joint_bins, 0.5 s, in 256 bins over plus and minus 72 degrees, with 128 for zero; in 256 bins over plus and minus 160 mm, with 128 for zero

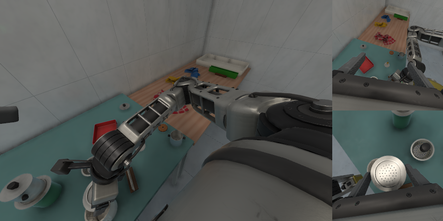R joints 69 23 -93 129 -128 70 35, 282 58 114, 14 46 -88, 96 -29 0, 88. L joints 66 46 -28 128 -82 77 4, 369 68 409, 28 -80 -54, -95 -31 -3, 110. Torso joints 483. Base. Camera 104 -52 510, 56 -45 -70, -63 -78 0

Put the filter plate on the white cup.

122 118 123 125 117 131 136 195 128 128 128 128 128 128 128 255 128 128 128 128
